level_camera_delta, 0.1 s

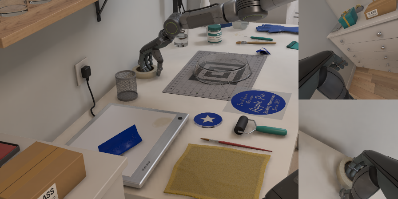R -38 728 1727, 0 100 0, -84 0 54, 46, tips 18 24 148, 25 87 149, 5 88 149, -15 89 145, -33 90 130. L 178 515 492, 0 100 0, 93 0 37, 114, tips 18 13 147, 25 -124 148, 5 -124 149, -15 -125 145, -33 -123 122. Camera 751, -3 45 89, 100 7 0

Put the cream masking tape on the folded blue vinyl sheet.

R500500500500500500492t500504500i500496500m500494499r500495500l500495500 L500500500500500500500
